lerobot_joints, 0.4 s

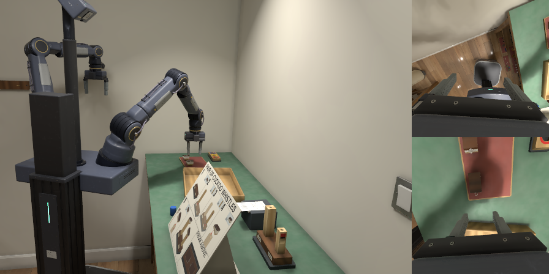R joints 20 43 -4 82 -21 49 -38, 510 -401 111, 0 0 -100, 47 -88 0, 56. L joints -21 13 3 85 -19 90 25, 417 156 427, 0 0 -100, 0 -100 0, 110. Torso joints 581. Base. Camera -1287 -879 671, 95 22 -24, 23 -97 4
{"right_j1.pos": 20.0, "right_j2.pos": 42.6, "right_j3.pos": -3.8, "right_j4.pos": 82.1, "right_j5.pos": -21.3, "right_j6.pos": 49.4, "right_j7.pos": -37.8, "right_grip.pos": 51, "left_j1.pos": -20.8, "left_j2.pos": 13.2, "left_j3.pos": 2.8, "left_j4.pos": 85.1, "left_j5.pos": -19.0, "left_j6.pos": 90.0, "left_j7.pos": 25.0, "left_grip.pos": 100, "t1.pos": 581.0, "forward.pos": 0.0, "left.pos": 0.0, "turn_left.pos": 0.0}

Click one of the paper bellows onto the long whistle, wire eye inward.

{"right_j1.pos": 14.7, "right_j2.pos": 53.2, "right_j3.pos": -3.2, "right_j4.pos": 69.7, "right_j5.pos": -20.9, "right_j6.pos": 52.8, "right_j7.pos": -33.3, "right_grip.pos": 51, "left_j1.pos": -20.8, "left_j2.pos": 13.2, "left_j3.pos": 2.9, "left_j4.pos": 85.1, "left_j5.pos": -19.0, "left_j6.pos": 90.0, "left_j7.pos": 25.0, "left_grip.pos": 100, "t1.pos": 581.1, "forward.pos": 0.2, "left.pos": 0.1, "turn_left.pos": 0.0}
